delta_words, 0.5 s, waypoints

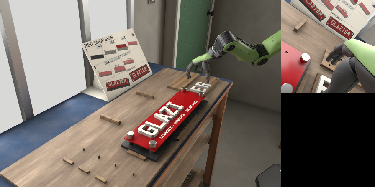R 281 470 1092, 0 100 0, -80 0 60, 81, tips 15 -2 125, 24 94 125, 7 95 125, -10 40 66. Base. Camera 579, 0 45 89, 100 -1 0

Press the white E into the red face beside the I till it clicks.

R left 1 down 1 near 2 tipaway 0 close 1t500501500i500500500m500501500r500500500 B477500484
